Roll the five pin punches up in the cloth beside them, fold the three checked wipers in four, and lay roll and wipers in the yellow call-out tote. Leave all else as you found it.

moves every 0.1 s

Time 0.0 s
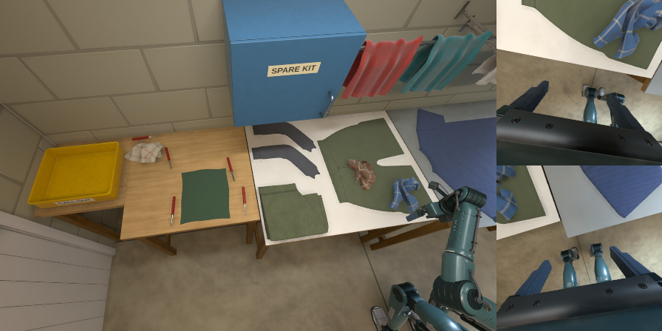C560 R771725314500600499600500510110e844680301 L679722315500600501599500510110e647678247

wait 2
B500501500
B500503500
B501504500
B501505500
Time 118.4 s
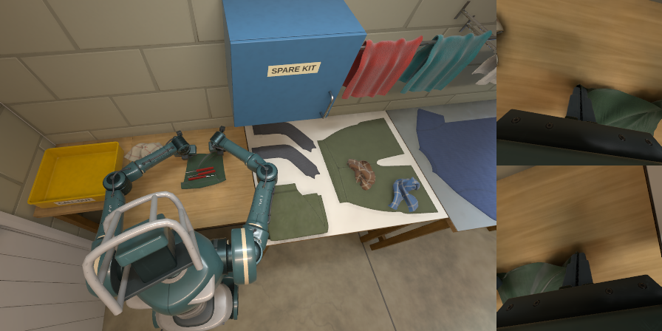C560 R466768420497595530600500510002e521704351 L423768413497595530600500509001e372708342

R507501517505500501500 L507500518505500500500
R508501518505500501500 L507501518505500501500
R508501517505500500500 L507500516504500501500
R504500510503500500500 L505500509503500500500
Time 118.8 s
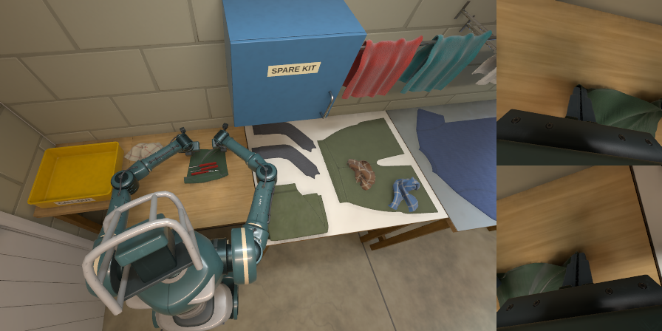C560 R469768427497593537600500510002e521706351 L426768421496593536600500509001e379709343

hold
hold
hold
R502503502 L498503502
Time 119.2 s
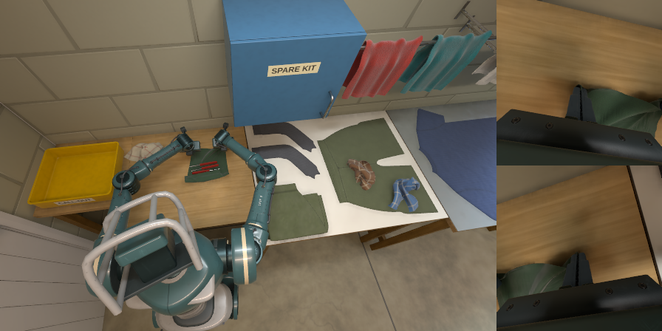C560 R469768428496593537600500510002e520706352 L426768421497593538600500509001e380709343

R503505504500500500522 L495506503499500500523
R505505504 L494505503
R505501503500500500520 L493501502500500500521
R504497505 L493496504
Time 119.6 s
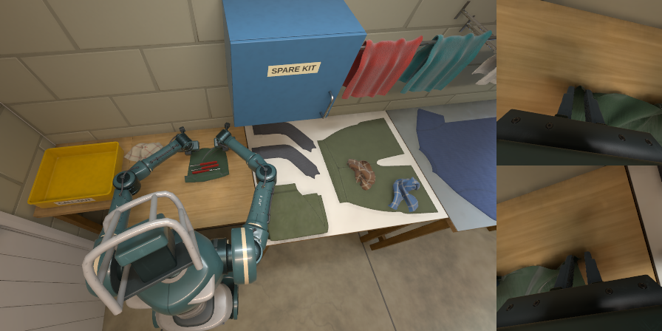C560 R471770429497593537600500510021e520707351 L424770423497593537600500509020e379710343

R501493508500500500505 L494493507500500500506
R500492508 L495492508
R500491506 L495490505
R499485494 L495482493
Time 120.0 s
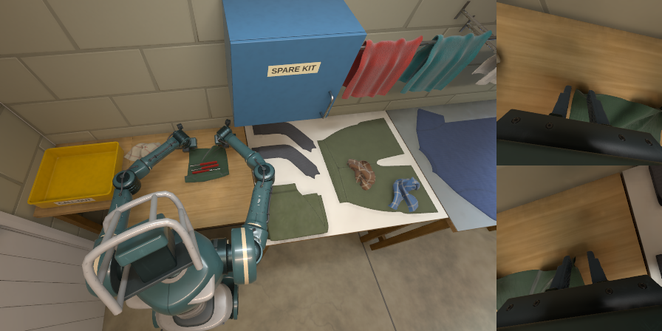C560 R472767433497593537600500510030e518705352 L421766425497593537600500509030e380708343

R498478481500500500504 L494474480500500500504
R498475474 L493469474e467481495
R497477473 L495473472
R497486468496500500500 L497483467496500500500
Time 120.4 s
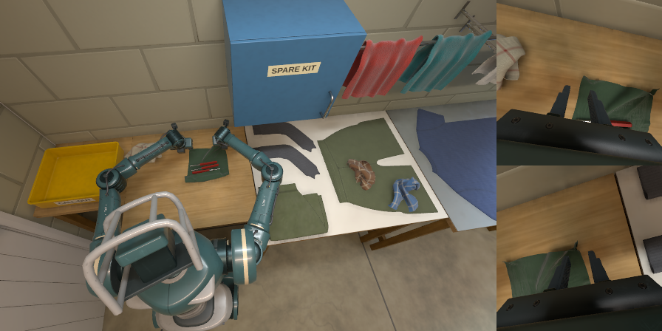C560 R471758424497593538600500510034e526700350 L419756417497593538600500509034e367701341

R497496462493500499500 L499494461493500500500
R497500460492500499500 L501500459492500499500e481497493
R497501460491500499500 L501501459492500499500e483496493
R497501459491500499500e509496496 L501501458491500499500
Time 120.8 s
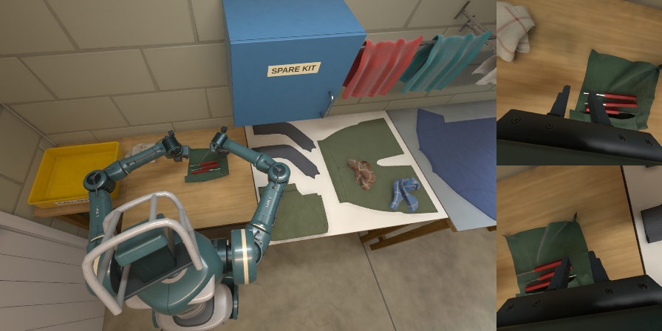C560 R469755408497596529600500509034e532697348 L419753401498596529600500509034e359699338

R497501459491500499500e508494496 L501501457491500500500
R497499460492500499500 L501500457491500500500
R497501462492500499500 L500501461492500499500
R498500477495500500500 L500500476495500499500
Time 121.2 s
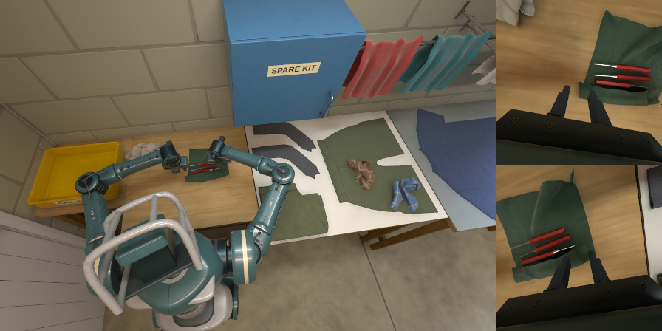C560 R468755389499599516600500509034e535696346 L419753380499599516600500509034e353699336

R499501492 L500501491
R500501499499500500500
hold
R499501500 L501501500499500500500
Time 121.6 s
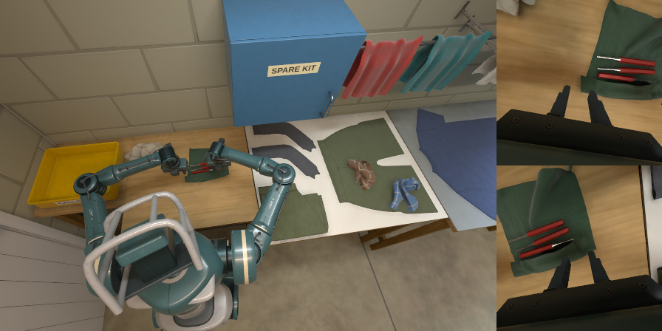C560 R468756386499599514600500509034e536696346 L419753378499599515600500509034e352699335

R493506500498500500500 L502508501498500500500
R487512499496500500500 L503517502497500500500
R484514499496500499500 L504521503496500500500
R483514499497500499500 L504520503496500499500
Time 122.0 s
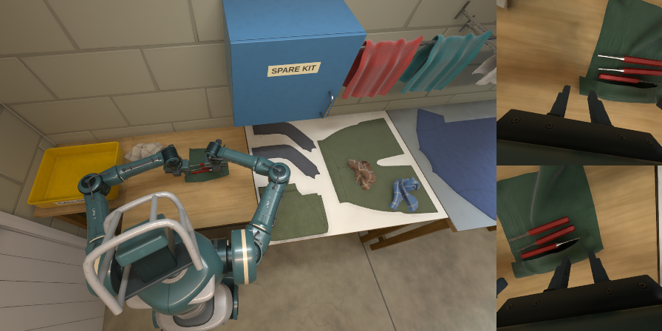C560 R463760386499600510600500509034e531698348 L420759379499599510600500509034e355703337

R484514498497500500500 L504519503496500499500
R485514498496500500500 L504519503497500500500
R491511499 L503515502498500500500
R496507500 L501510500
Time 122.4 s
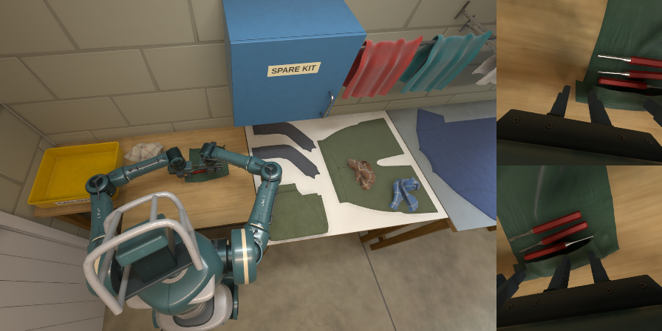C560 R457765386500600505600500509034e524701351 L422767380499600505600500509034e357707338

R500506500 L500508500
R500506500 L500507500
R500505500 L500507500
R500505500 L500507500
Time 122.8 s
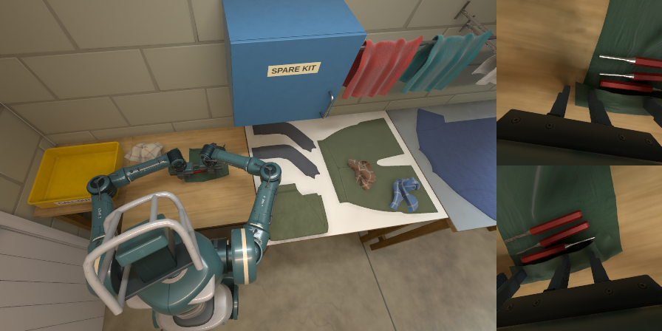C560 R457768386500600505600500509034e524702351 L422770380500600505600500509034e358709338

L500505500
hold
hold
R500503500500500500492 L501505500499500500493
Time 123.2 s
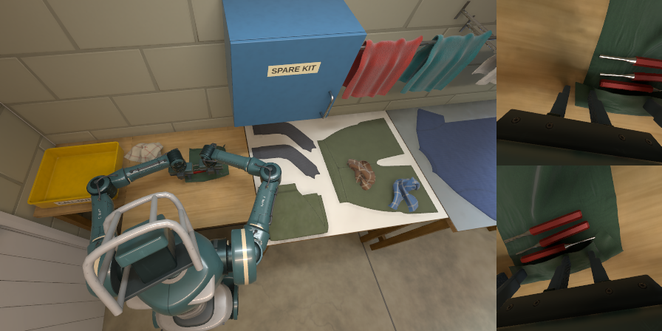C560 R457768386500600506600500509034e524702351 L422770380500600506600499509034e357709337

R500503500500500500490 L502505500499500501487
R500503500499500500490 L503505500500500501500
R499503500499500500490 L501505500500500501489
L501506500
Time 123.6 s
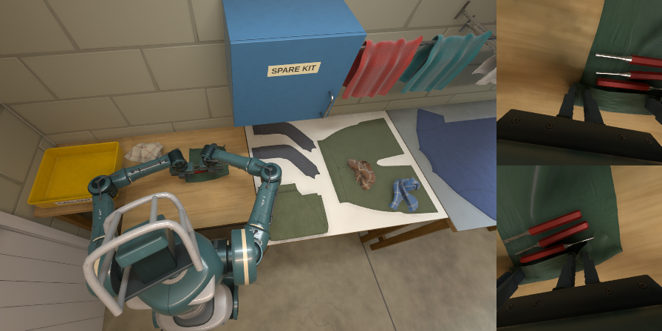C560 R457768386499600505600500509015e524703350 L423770380501600506600499509014e358709338

R500502501500500499492 L501506500499499501494
L502506500
R500503500500500500500 L501505500499500501495
R500503500500500500495 L501505500
